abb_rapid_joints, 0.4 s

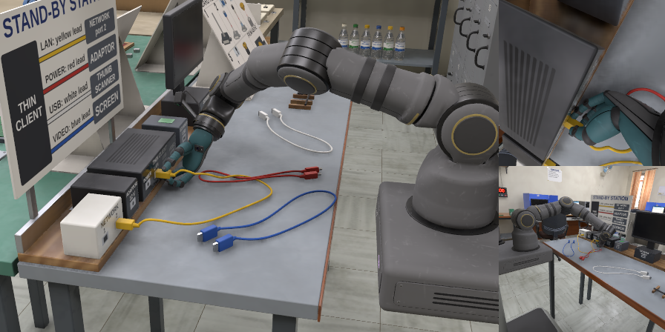R joints -1 69 -50 75 95 92 45, 575 -83 39, 40 91 -7, 0 -8 -100, 7, tips 13 28 104, 25 47 105, 4 48 105. Torso joints 515. Base. Camera 253 924 552, 14 -89 -43, -99 -17 2
MoveAbsJ [-1.0,68.6,-49.8,75.2,94.5,91.6,45.4], vmax, fine, tool0;
g_MoveTo 6.9;
Set_thumb [13.4,28.0,104.3];
Set_index [24.7,47.1,105.1];
Set_middle [3.7,47.8,105.3];
Set_torso [515.4];
Set_base [0.0,0.0,0.0];

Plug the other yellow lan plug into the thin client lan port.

MoveAbsJ [-0.8,68.6,-49.7,74.7,94.7,91.5,45.6], vmax, fine, tool0;
g_MoveTo 7.9;
Set_thumb [13.5,26.6,104.2];
Set_index [24.5,48.1,105.3];
Set_middle [3.7,49.0,105.3];
Set_base [0.1,0.0,0.0];
